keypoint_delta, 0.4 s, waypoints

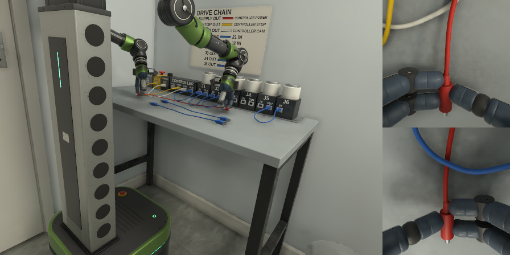R 165 229 961, 0 100 0, 49 0 87, 5, tips 0 -11 126, 12 11 129, -12 12 130. L -234 229 1125, 0 100 0, 42 0 -91, 5, tips 0 11 127, 12 -11 129, -12 -12 130. Base. Camera 1062, 3 32 95, 100 -8 0

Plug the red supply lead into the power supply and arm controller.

R447445471503500504498500496t500510493i500491495m500491495 L495445513494500502505500495t500490494i500508496m500509496 B500500500
